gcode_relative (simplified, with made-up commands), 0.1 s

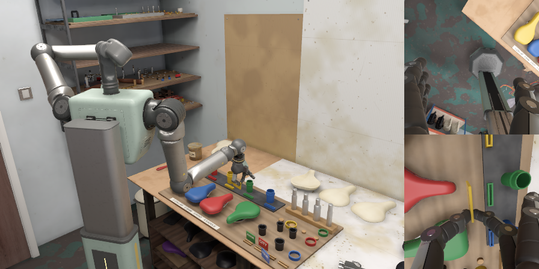R 462 -436 137, 18 2 -98, 83 -54 14, 0, tips 0 -8 144, 23 85 143, 0 7 146, -23 85 143. L 451 263 537, 0 0 -100, 0 -100 0, 126, tips 0 76 145, 23 -74 147, 0 -74 147, -23 -74 147. Base. Camera -1139 -769 1059, 88 29 -36, 29 -95 -5

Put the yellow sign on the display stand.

T1 G91 G1 X19.9 Y12.6 Z-1.1 A0.1 B-0.3 C0.0 S0.0
